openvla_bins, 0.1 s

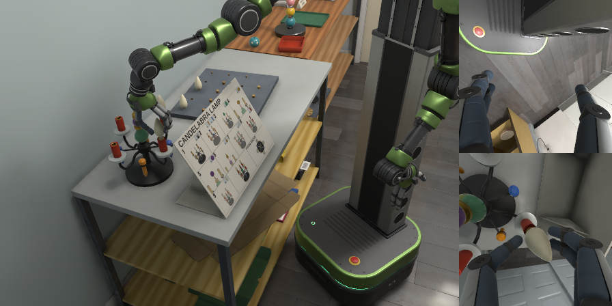R -234 -79 1399, 36 76 54, 91 -17 -38, 41, tips 0 -29 145, 12 28 146, -12 28 147. L 671 144 1579, 40 57 72, 75 -66 11, 126, tips 0 75 145, 12 -74 147, -12 -74 147. Base. Camera 1810, -7 -78 -62

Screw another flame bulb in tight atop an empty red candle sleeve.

128 128 128 127 112 116 83 128 128 128 128 128 128 128 128 128 128 128 128 128 128 128 255 128 128 128 128 128 128 128 128 128 128 128 128
